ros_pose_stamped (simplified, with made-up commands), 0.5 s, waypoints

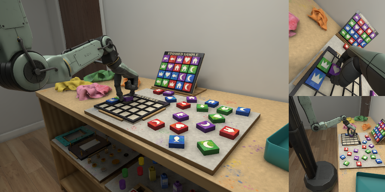R 535 113 57, -9 -8 -99, 100 -3 -9, 24, tips 19 26 149, 20 86 150, 8 53 80, -13 50 72. Base. Camera -26 -542 348, 68 65 -33, 68 -73 -5
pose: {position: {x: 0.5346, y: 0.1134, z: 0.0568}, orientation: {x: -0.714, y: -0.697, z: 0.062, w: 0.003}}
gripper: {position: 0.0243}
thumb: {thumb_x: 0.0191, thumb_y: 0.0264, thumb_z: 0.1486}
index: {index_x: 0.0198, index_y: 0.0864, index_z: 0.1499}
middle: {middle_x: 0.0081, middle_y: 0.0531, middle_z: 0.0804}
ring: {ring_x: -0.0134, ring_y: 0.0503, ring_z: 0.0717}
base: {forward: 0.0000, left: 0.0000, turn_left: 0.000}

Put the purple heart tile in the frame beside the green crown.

pose: {position: {x: 0.5329, y: 0.1118, z: 0.0479}, orientation: {x: -0.716, y: -0.699, z: -0.002, w: -0.001}}
gripper: {position: 0.0089}
thumb: {thumb_x: 0.0198, thumb_y: 0.0319, thumb_z: 0.1477}
index: {index_x: 0.0204, index_y: 0.0816, index_z: 0.1493}
middle: {middle_x: 0.0082, middle_y: 0.0532, middle_z: 0.0804}
ring: {ring_x: -0.0133, ring_y: 0.0495, ring_z: 0.0723}
